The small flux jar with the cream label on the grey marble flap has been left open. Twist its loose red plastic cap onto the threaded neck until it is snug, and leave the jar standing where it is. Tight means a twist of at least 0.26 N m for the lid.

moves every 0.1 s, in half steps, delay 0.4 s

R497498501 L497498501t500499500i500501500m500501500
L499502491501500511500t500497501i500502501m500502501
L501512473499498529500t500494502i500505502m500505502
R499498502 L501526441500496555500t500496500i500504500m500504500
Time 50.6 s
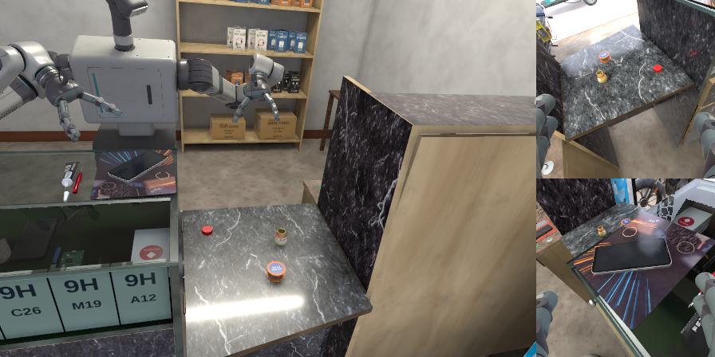C531 R393600474576560475460513409126t500425646i512574647m488574647e277625494 L500613543501556417404524516126t500575645i512426647m488426647e472637662

L497542410503492579500t500493503i500506502m500506502
L486550392512492590500t500501499i500499499m500499499e604462449
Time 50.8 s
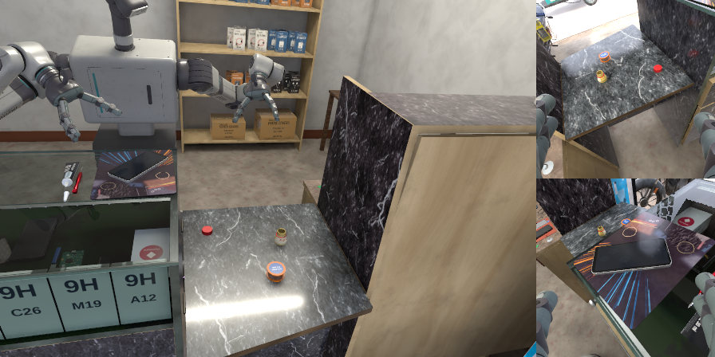C531 R393600474576560475460513409126t500425646i512574647m488574647e277625494 L500614543500556417404524516126t500575646i512427647m488427647e472637662

L474552390522492585500t500498499i500503499m500503499e610450436
L458552387534492581500t500494498i500507499m500507499
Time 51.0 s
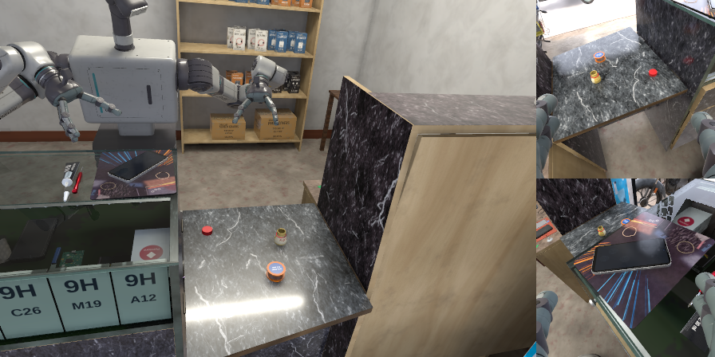C531 R393600474576560475460513409126t500425646i512574647m488574647e277625494 L500615540496556417402516515126t500573646i512428647m488428647e475636661

L447552389545492574500t500496501i500503501m500503501
L437550392554488567500t500501499i500499499m500499499
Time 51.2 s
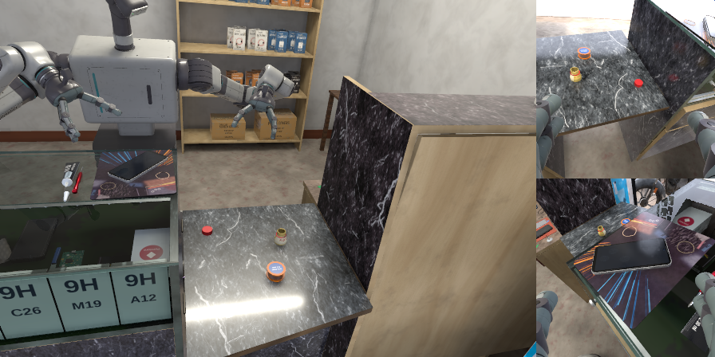C531 R393601474576560475460513409126t500425646i512574647m488574647e277625494 L499620529479553418403480512120t500568647i512432648m488432648e483634657

L432550395564482560500t500498499i500503499m500503499
L433550404574474550500t500491499i500509499m500509499
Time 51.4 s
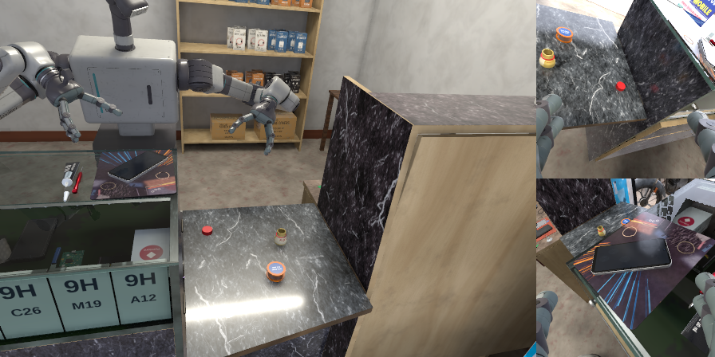C531 R394601474576560475460513409126t500425646i512574647m488574647e277625494 L496626517465551422413451507119t500568646i512433647m488433647e494629651

L438552414583466541500t500489499i500510499m500510499
L449548426587454529500t500491500i500511500m500511500
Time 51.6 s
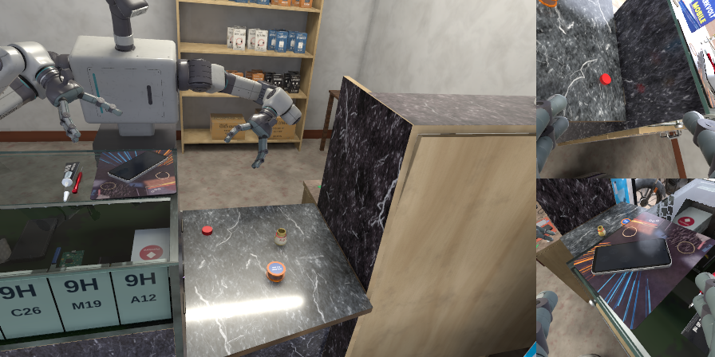C531 R394600474576560475460513409126t500425646i512574647m488574647e277625494 L491632506453553430429430495112t500565647i512436648m488436648e506622642

R497496503 L462544439587442519500t500494500i500512500m500512500
L475540449582430509500t500495500i500512500m500512500
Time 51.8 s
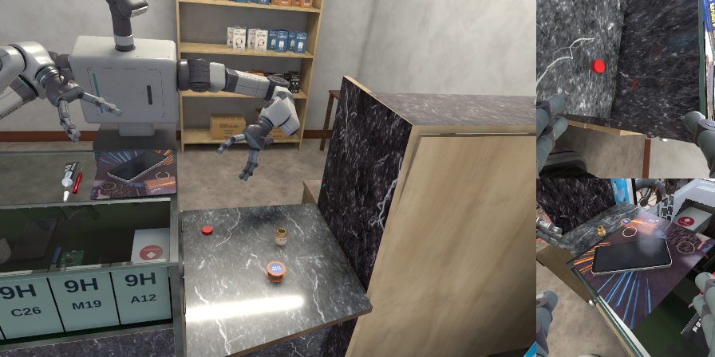C531 R394600474576560475460512409126t500425646i512574647m488574647e277625494 L484638495446558440446421472110t500564646i512437647m488437647e517612628

L489534458575422498500t500495500i500512500m500512500
L492528461565414490500t500493500i500512500m500512500
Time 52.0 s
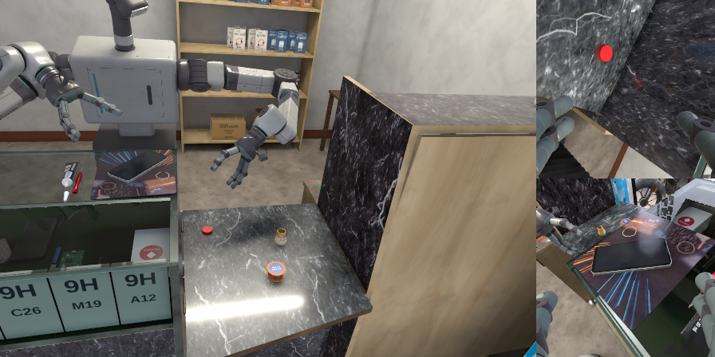C531 R394601474576560475460513409126t500425646i512574647m488574647e277625494 L478644487444567452461427443096t500557646i512444647m488444647e524601612

L490526461554408482500t500492500i500512500m500512500
L482528460540410475500t500491500i500506500m500506500
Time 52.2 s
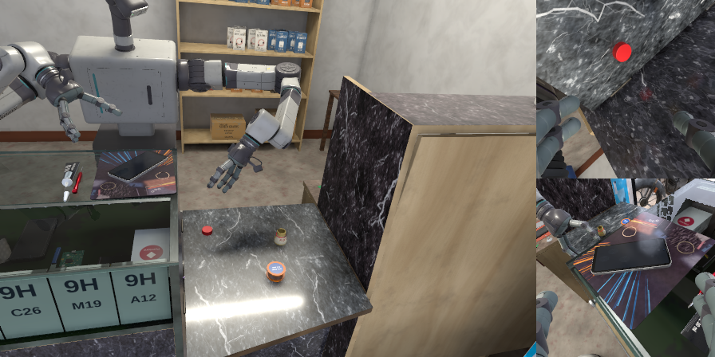C531 R393600474576560475460513409126t500425646i512574647m488574647e277625494 L475649480449578464481448417086t500554646i512451647m488451647e526591596

L472530459524418466500t500491500i500505500m500505500e423414379
L467530466512434466500t500491500i500504500m500504500e418434388
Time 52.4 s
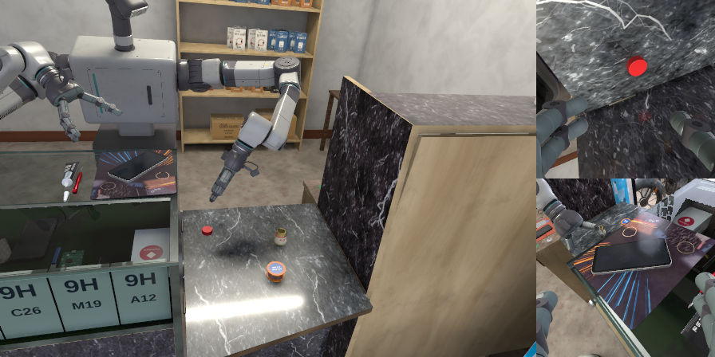C531 R393600474576560475460513409126t500425646i512574647m488574647e277625494 L475653476459587472506472404076t500551646i512458647m488458647e525583584

L472522476503456473500t500498500i500502500m500502500e435464417
L481512487499476483500t500492499i500508499m500508499e460488449
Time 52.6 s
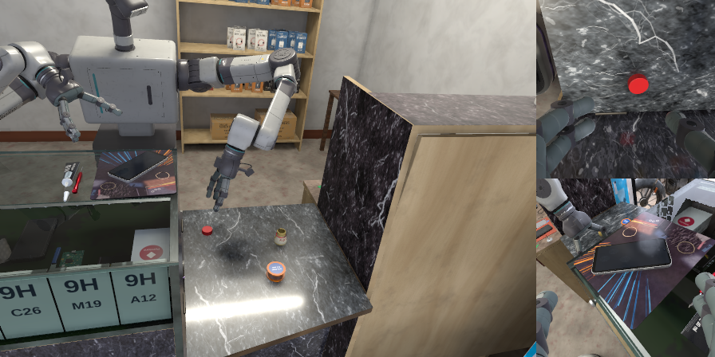C531 R394600474576560475460512409126t500425646i512574647m488574647e277625494 L474656472473594477535488407064t500546646i512464647m488464647e521574573

Lt500498500i500501500m500501500
L497500501t500495500
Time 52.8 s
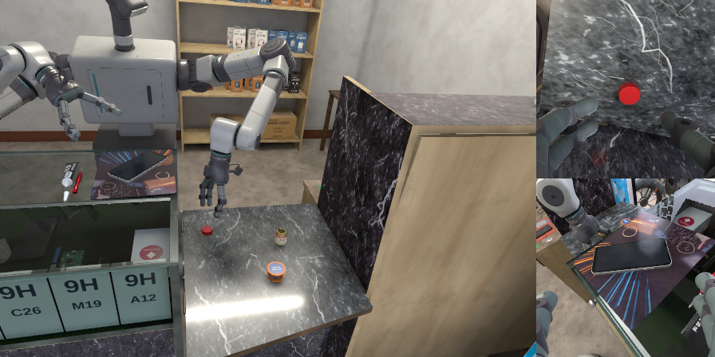C531 R393600474576560475460513409126t500425646i512574647m488574647e277625494 L472659469487597479553489416059t500542646i512466647m488466647e514564561

Lt500494499i500503499m500503499
Lt500498500i500499500m500499500
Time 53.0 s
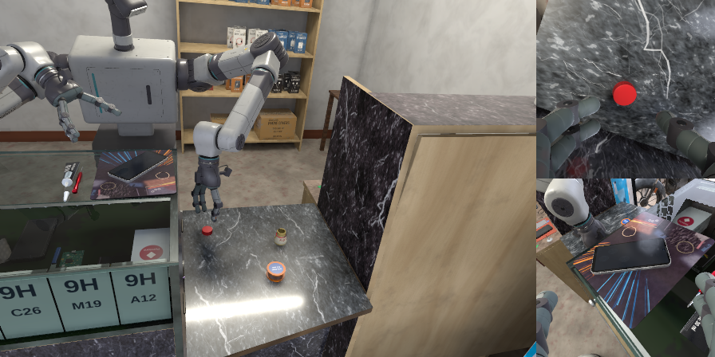C531 R393600474576560475460513409126t500425646i512574647m488574647e277625494 L469663465502598480567484427053t500538646i512468647m488468647e507560552

Lt500499500
L499496502
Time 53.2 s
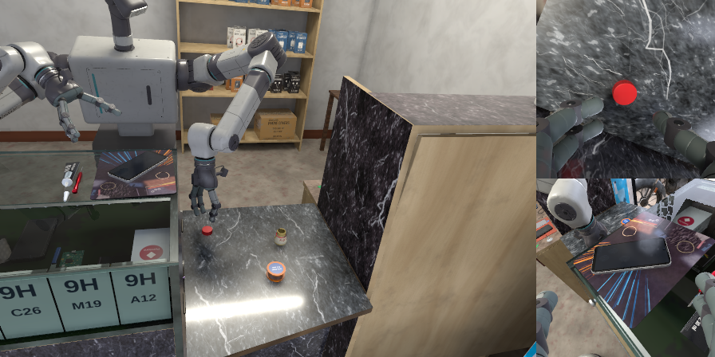C531 R393601474576560475460513409126t500425646i512574647m488574647e277625494 L469663465505598480568482429047t500535645i512471646m488471646e505559550

L499494504500498500500
hold
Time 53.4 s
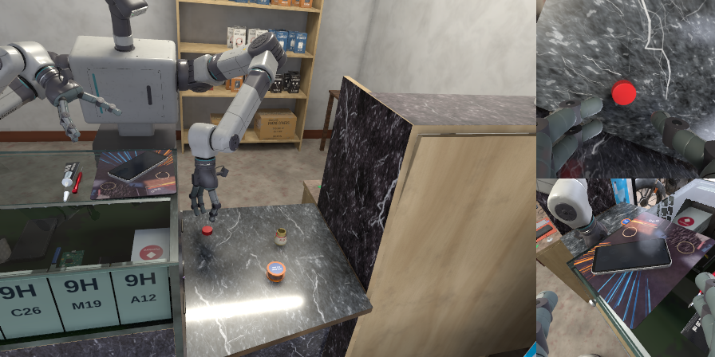C531 R393600474576560475460513409126t500425646i512574647m488574647e277625494 L469663465504598480568482429043t500532645i512471646m488471646e505559550

hold
hold
L501510498509502503500e502528482
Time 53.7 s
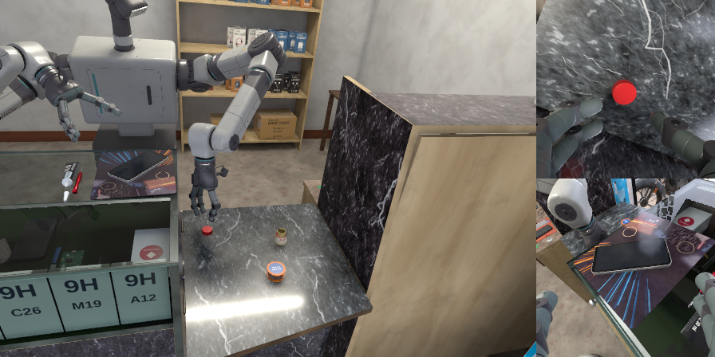C531 R393600474576560475460513409126t500425646i512574647m488574647e277625494 L469663465504598480568482429045t500532645i512470646m488470646e505559550

L504524493520502504500e502546469
L510540491528500505500t500499500e493556453
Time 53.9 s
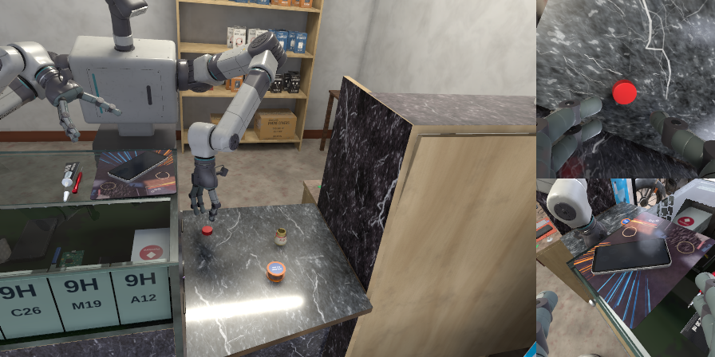C531 R393600474576560475460513409126t500425646i512574647m488574647e277625494 L469663465504598480568482429045t500532645i512470646m488470646e505559550

L510544491528500505500e481550449
L506542494520500504500e484544459
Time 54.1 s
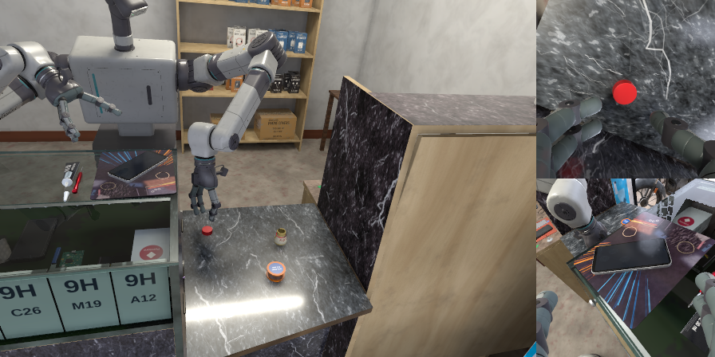C531 R393600474576560475460513409126t500425646i512574647m488574647e277625494 L469663465504598480568482429045t500532645i512470646m488470646e505559550

L501532498
L499520502
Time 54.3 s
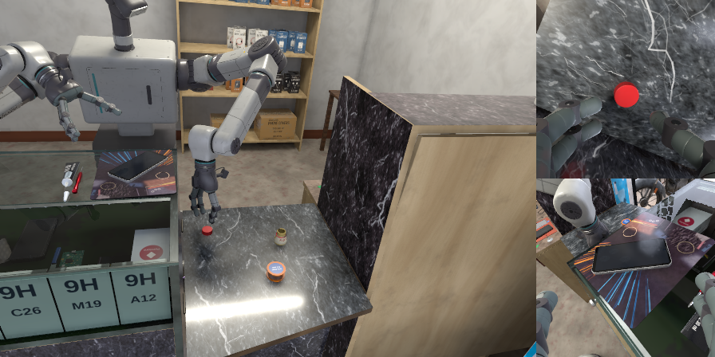C531 R393600474576560475460513409126t500425646i512574647m488574647e277625494 L469665465503599486568488428045t500532645i512470646m488470646e505563547

L501516504
hold
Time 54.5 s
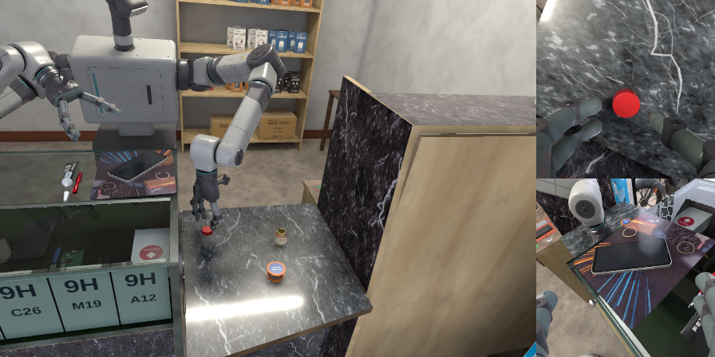C531 R393600474576560475460513409126t500425646i512574647m488574647e277625494 L470669464501600494568495427045t500531645i512470646m488470646e504568542

hold
Lt500497500i500503500m500503500
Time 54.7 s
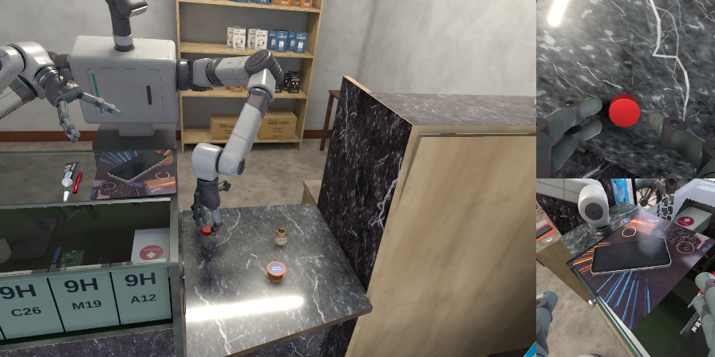C531 R393600473576560475460513409126t500425646i512574647m488574647e277625494 L470674463500600501568501427044t500531645i512470646m488470646e503571540

L499498502t500495500i500505500m500505500
hold
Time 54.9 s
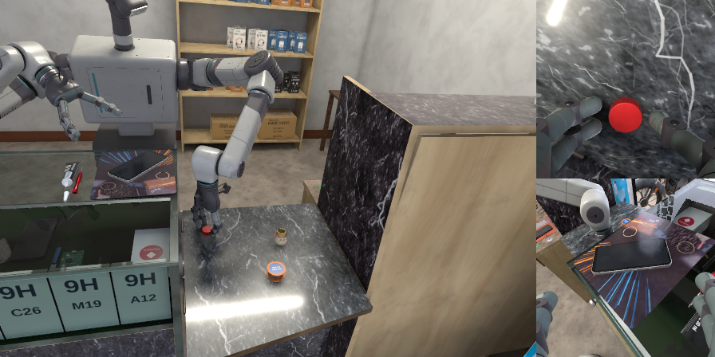C531 R393600474576560475460513409126t500425646i512574647m488574647e277625494 L470676463500600500568500427044t500531645i512470646m488470646e503572540

Lt500495500i500505500m500505500
Lt500495500i500504500m500505500
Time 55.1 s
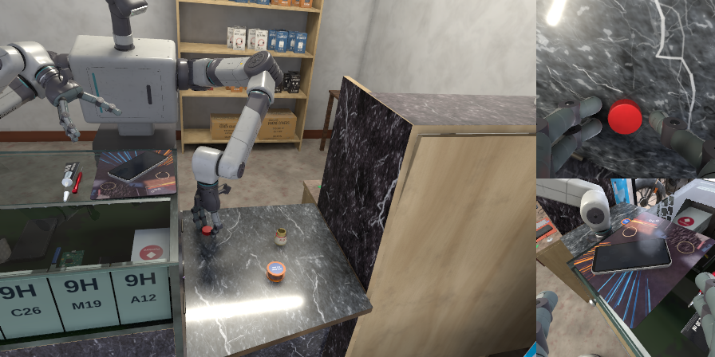C531 R393600474576560475460513409126t500425646i512574647m488574647e277625494 L470676463500600500568500427045t500531645i512469646m488469646e503572540

Li500504500
Lt500495500i500504500m500504500
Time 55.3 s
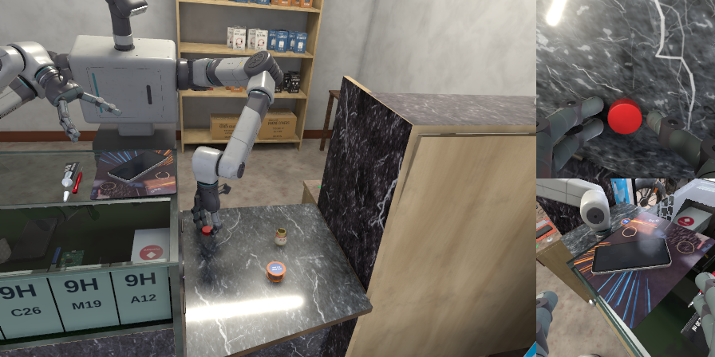C531 R393600474576560475460513409126t500425646i512574647m488574647e277625494 L470676463500600500568500427039t500528645i512472646m488472646e503572540

Lt500495500i500504500m500504500
Li500504500m500504500
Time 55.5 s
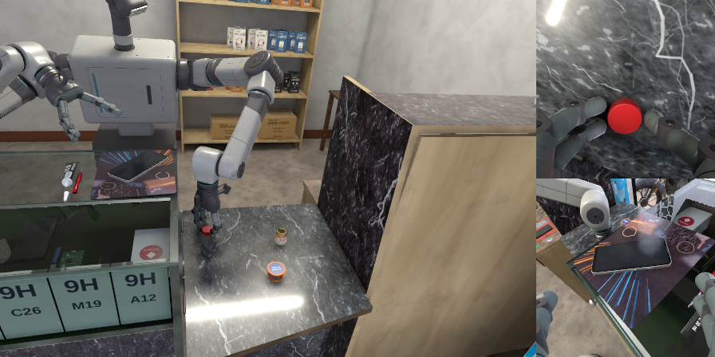C531 R393600474576560475460513409126t500425646i512574647m488574647e277625494 L470676463500600500568500427034t500526645i512474646m488475646e503572540

Lt500501500i500501500m500499500
Lt500497498i500502499m500502499
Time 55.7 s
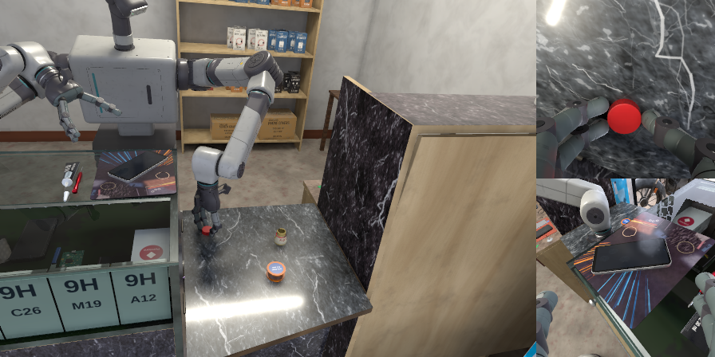C531 R393600474576560475460513409126t500425646i512574647m488574647e277625494 L470676463500600500568500427029t500523645i512477646m488477646e503572540

Lt500495498i500502499m500503499
hold
